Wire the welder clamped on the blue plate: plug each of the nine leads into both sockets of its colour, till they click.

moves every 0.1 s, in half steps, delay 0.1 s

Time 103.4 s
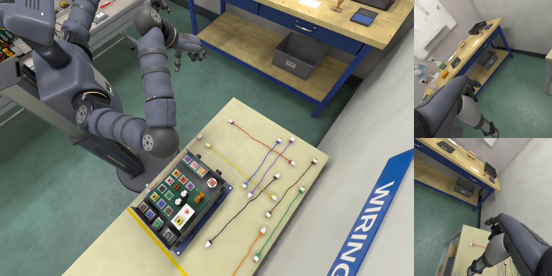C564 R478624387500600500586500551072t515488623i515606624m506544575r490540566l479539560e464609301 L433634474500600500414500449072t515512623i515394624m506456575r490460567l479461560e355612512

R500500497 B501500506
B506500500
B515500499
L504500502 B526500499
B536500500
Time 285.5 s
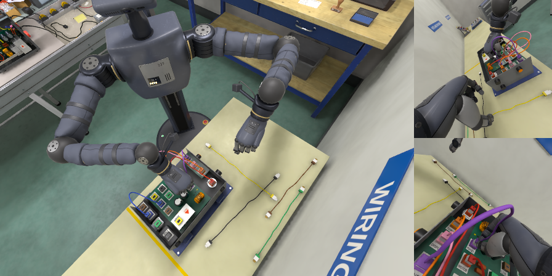C564 R468684288507600495578492438000t515539625i516554626m506545563r490543556l478542551e365643311 L524661316500600498552501585033t515486624i515420625m506456574r490460566l479461559e569634406

R497524500 L556544472497464500500e504510519
R497514500 L555542473494464499500
R500504500 L555542473494464499500
R500498500 L556540475497464500500
R500494500 L554540476497464500500
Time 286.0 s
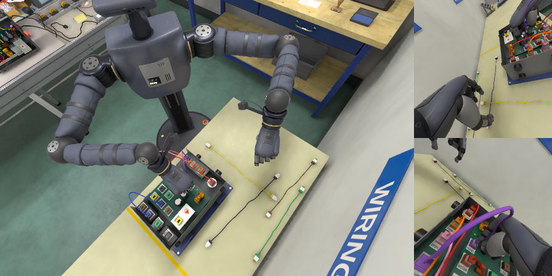C564 R468684288506600497578493438000t515539625i516554626m506545563r490543556l478542551e366642310 L539672309501600495520505598033t515486624i515420625m506456574r490460566l479461559e570637409

R500494500 L552540477494464499500
L552540477494464499500
L552540477496464498500
L552540477496464498500
L552540477494464499500
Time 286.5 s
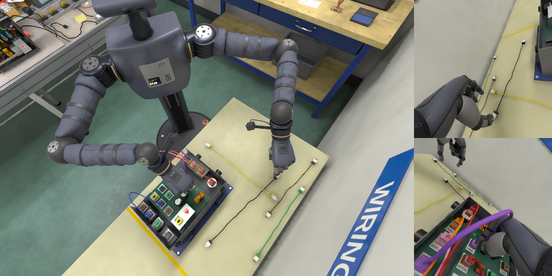C564 R468683288505600497578494438000t515539625i516554626m506545563r490543556l478542551e366642310 L554683302504600493486508599033t515486624i515420625m506456574r490460566l479461559e569641407

L552540477494464499500
L552540477496464498500
L552540477496464498500e491514474
L552540477496464498500e490512473
L552538477494466499500
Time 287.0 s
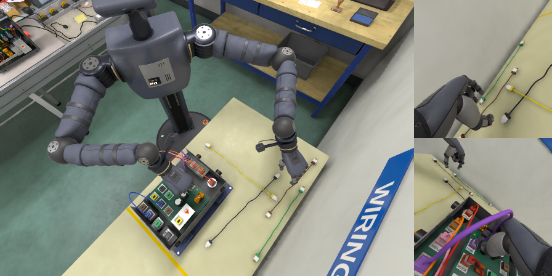C564 R468683288505600497578494438000t515539625i516554626m506545563r490543556l478542551e366642310 L569695295507599491454512588033t515486624i515420625m506456574r490460566l479461559e567645400

L552540477494466499500
L551538478496466498500
L542532482497470500500
L532524487497476500500
L523516491499484498500
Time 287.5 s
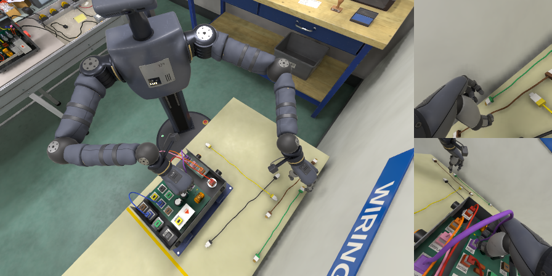C564 R468683288505600497578494438000t515539625i516554626m506545563r490543556l478542551e366642310 L582705289510599490430514570033t515486624i515420625m506456574r490460566l479461559e562650391

L514510495499492498500
L506504498499496498500
hold
hold
hold
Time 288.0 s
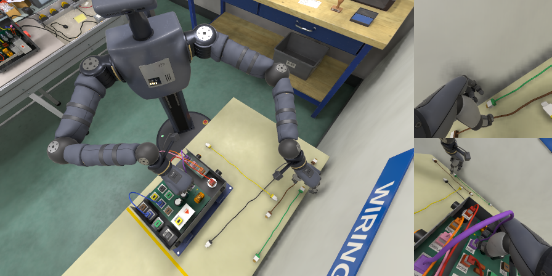C564 R468683288505600497578494438000t515539625i516554626m506545563r490543556l478542551e366642310 L585707288512599490426516565033t515486624i515420625m506456574r490460566l479461559e561651390

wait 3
R498494501 L498498501
hold
R498494501
hold
hold
Rt501512496i502489496m500500501 L501500502t500492500i500508500
Rt500503498i500498498m500500502r500498504l500500502 L503506500t500497500i500503500
R498492501t500493499i499508499m500500506r500497508l501497505 L503514500t500493499i501507499m500500498r500500498l500500499
R497488500t500489500i499511500m500499506r500499505l501497507 L504518499500502500500t500496500i500505500m500501500r499500500l500500501
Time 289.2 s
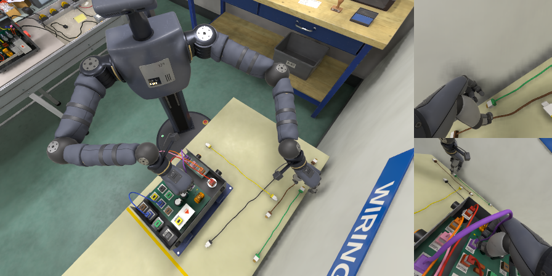C564 R468683288505600497578494438000t515539624i516555625m506545564r490542558l478542552e366642310 L586708288512599490426516565026t515482624i515425625m506456574r490460566l479461559e561652389

R496480498t500489500i499511500r500500503 L506518498m500500501r500500501l500500501
R493472493t499494500i499506500m500500502r500500502l500500503 L506520498t500497500i500503500r500500501
R492454489i500502500m500500502e494468499 L505518496t500499500i500501500
R491436487m500500502r500500502 L503514498t500495499i500506499m500500499r500500498l500500499
R490418490m500500502r500500502 Lt500499500i500501500m500500499r500500499
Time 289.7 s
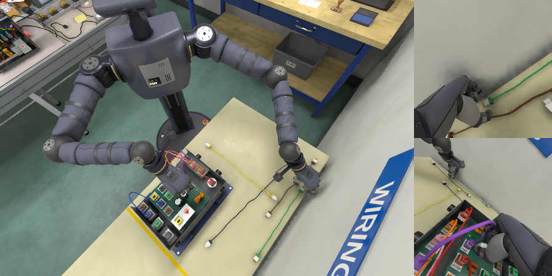C564 R467674286506600497578494438012t515528624i515566625m507544571r490541564l478539559e365636310 L587712287512599490426515566020t515478624i515430625m506456574r490460566l479461560e560654388

R494408492t501501500m500500502 L502508499t501494499i501504499m500500499r500500499
R497400492 Lt501490498i501507498m500500497r500500497l501499497
R498398494m500500502 Lt501489498i501509498
R494404492e508448504 Lt501492499m500500497r500500497
R491418491m500499501 Lt500507502i499493502m500500502r500500502l500500502
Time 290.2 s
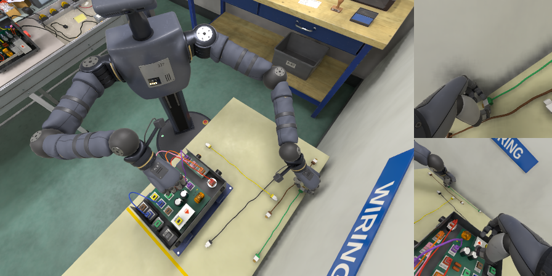C564 R465648284506600497578494438012t515529624i516566625m507544574r490541566l478539559e367623311 L587713287512599490426515566006t516468622i516439623m506457571r490460563l479460556e560654388

R493442493 Lt499509502i498490502r500500502l500500502
R495466494 Lt499511502r500500502
Lt499511502i500498501m500500502r500500502l500500501
Lt499511502i500501500
R500500500 Lt499511502
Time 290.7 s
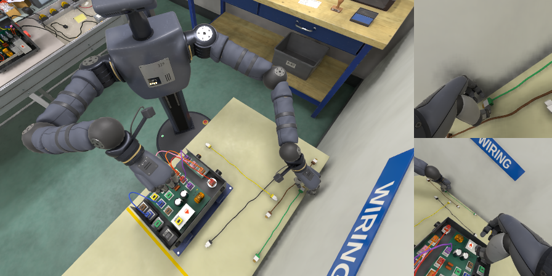C564 R463637282505600497578494438011t515529624i516566625m507543574r490541566l478539559e367619311 L587712287512599490426516566013t515472624i515430626m506457574r490460565l479460559e560654388

Ll500501501
Lt499510501
hold
R502502499 Lt499509501
R503504498
R503504498
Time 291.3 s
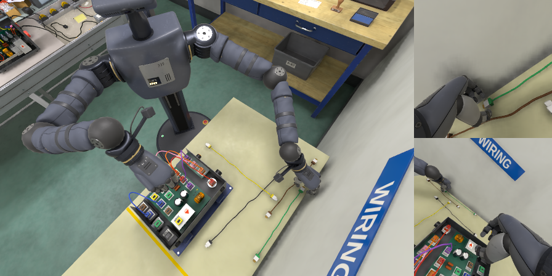C564 R463637282505600497578494438011t515529624i516566625m507543574r490541566l478539559e367619311 L587712287512599490426516566017t515476624i515431625m506457574r490460566l478461560e560654388

hold
hold
L501508502505500504500t500496500i500506500
L500506500509500509500t500488500i501511500
L500504500509500509500t500490500i501508500
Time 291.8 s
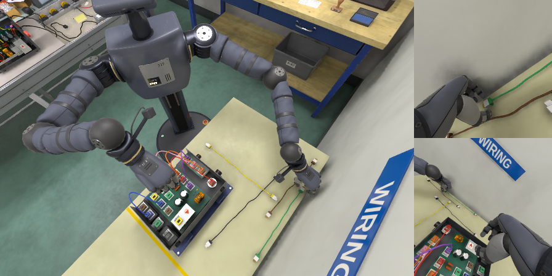C564 R463637282505600497578494438011t515529624i516566625m507543574r490541566l478539559e368619311 L587712287508599493426511566012t515473625i515436626m506457574r490460566l478461560e559654386

L502504499505500506500t501493499i501504499m500500499r500500499l501500499
L502504499502500503500t501490497i501508497m500500497r500500497l501499498
Lt501488496i501511496l501500497
Li501510497m500500497r500500497l501500497
L500502500m500500497r500500497
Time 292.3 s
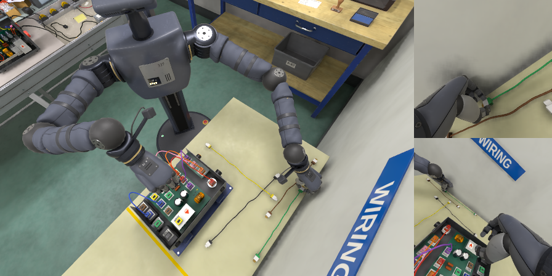C564 R464637282505600497578494438011t515529624i516566625m507543574r490541566l478539559e368619311 L587713287505600495425507566004t515467624i516441625m507457571r490460563l479461557e559653385

Lm500500497r500500497l500500498
Lm500500497r500500497l500500498
Lm500500497r500500497l500500498
hold
R499500498 Lm500500497r500499498l500499498
R494500492500498500500 L500498500
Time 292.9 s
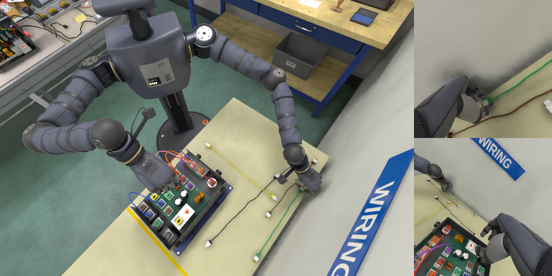C564 R464637282505600497578494438011t515529624i516566625m507543574r490541566l478539559e368619311 L587713287505600495426507566003t515467624i516441625m507456566r491460559l479461553e559653385

R487500482503494498500 L498492501
R473500465508488497500 L494482499i502510497m500499498r499499499l500499499
R459500450512484496500 L488472497499500498500
R450502437515480497500 L483462493496500498500e507480503
R444502429516476496500 L477456489495502496500r500499499l500499499
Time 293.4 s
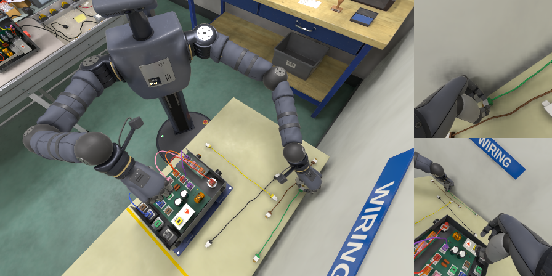C564 R457637273508600505584496446011t515529624i516566625m507543574r490541566l478539559e365623311 L585709287506600495426508566004t515467624i516441625m507455563r490459557l478459552e560651386

R445500427516474496500 L476450480495502496500
R446500428516474496500 L473444473494502495500
R450500435515476497500 L470434465493504493500
R456502443513480498500 L466428460491504491500
R468500459509486499500 L462422454489504491500
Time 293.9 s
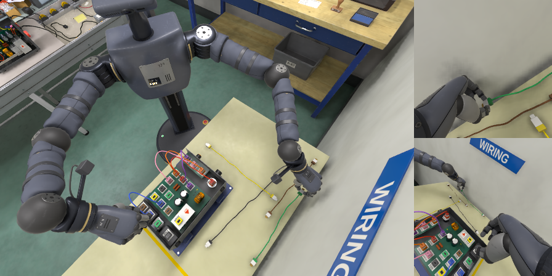C564 R442637255509597522594499466011t515529624i516566625m507543574r490541566l478539559e376622310 L578693279511599488428516567004t514467624i516441625m507455563r490458556l478458551e558646382

R481500477504492499500 L458422449487506489500e481474464
R490498490 L453422445487506489500e478470462
R495500496500500500500 L452422443487504489500
L452424443486504488500
L453422442486506488500
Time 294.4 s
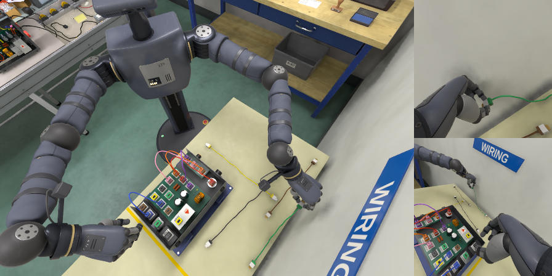C564 R439637251508596526596499471011t515529624i516566625m507543574r490541566l478539559e382619310 L566672264520595476433531568004t514467624i516441625m507455563r490458556l478458551e552639372

L453424445486506488500t502490497r500499500
L453422448486506488500
L453422452487506489500e463466465
L454420460487504489500e465464471
L453420470487504489500e469464473
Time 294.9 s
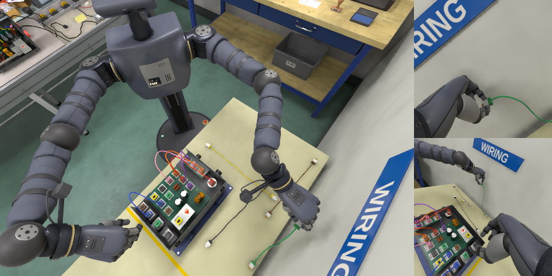C564 R439637251508596526596500471011t515529624i516566625m507543574r490541566l478539559e382619310 L554650249528589464441546566004t515467624i516441625m507455563r490457556l478458551e541631361

L452420478489504491500
L452418488487504492500
L449420497489504491500
L449416507490504493500
L444416515491504491500
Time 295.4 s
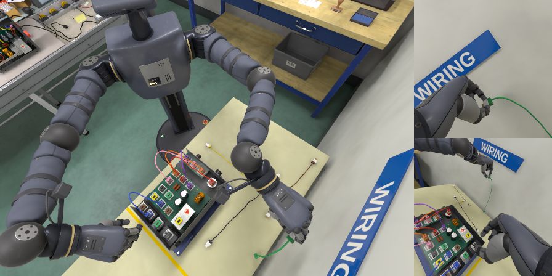C564 R439637251508596526596500471011t515529624i516566625m507543574r490541566l478539559e382619310 L540628245534582453448558563004t515467624i516441625m507455563r490457556l478458551e536622358

L444414525491504491500e494460502
L445414530493504493500e495458506
L446414534491504494500e495460506
L445414533491504494500e489458505
L445414533493502493500
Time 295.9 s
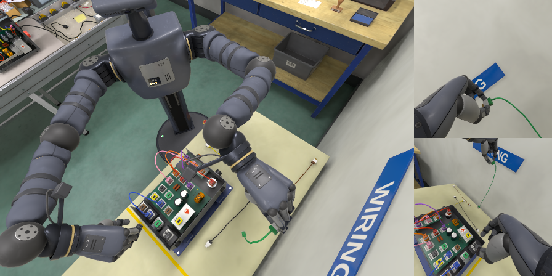C564 R439637251508596526596500471011t515529624i516566625m507543574r490541566l478539559e382619310 L525604252537575445454566559004t515467624i516441625m507455563r490457556l478458551e534612360

L443416534493502493500
L440420533493504493500
L439426534493504493500
L436434538494504495500e475460503
L433440541494502495500t503490497e475458506
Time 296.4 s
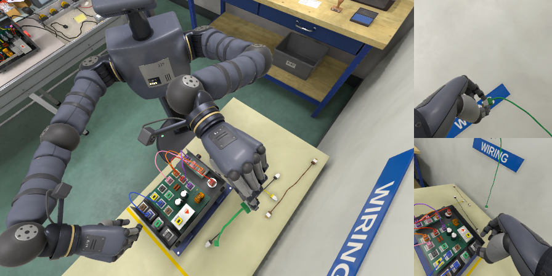C564 R439637251508596526596500471011t515529624i516566625m507543574r490541566l478539559e382619310 L509582261540568439461573556004t515467624i516441625m507455563r490457556l478458551e528601360

L427448543494502495500
L423456543494502495500
L420466546494502495500
L416474548494502495500
L416482548495502496500e464472501
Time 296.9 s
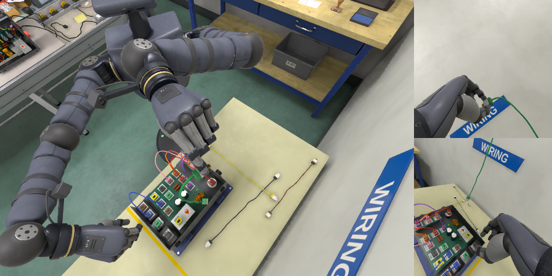C564 R439637251508596526596500471011t515529624i516566625m507543574r490541566l478539559e382619310 L489570273542562434466578552004t516467624i516441625m507455563r490457556l478458551e519593360

L419486548496502495500
L424490545496502495500
L432494539496502498500
L445496533496502498500
L453498527
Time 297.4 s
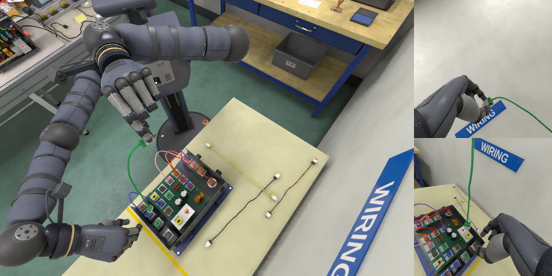C564 R439637251508596526596499471011t515529624i516566625m507543574r490541566l478539559e382619310 L468566285543558430469582549004t516467624i516441625m507455563r490457556l478458551e510588360

L462498522499500498500
L471498518499500498500
L479498512t501491497i501511496
L487498507
hold
